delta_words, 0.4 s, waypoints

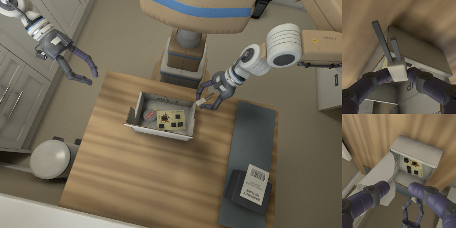R -228 496 263, 57 69 -45, 18 43 89, 22, tips 0 -20 146, 0 19 146. L 140 600 227, -46 87 -19, 38 0 -93, 16, tips 0 17 146, 0 -16 146. Base. Camera 1547, 4 96 28, 100 -5 0

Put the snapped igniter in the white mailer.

R left 1 open 1i500500500 L left 75 near 2 close 15t500495498i500509497 B500500500
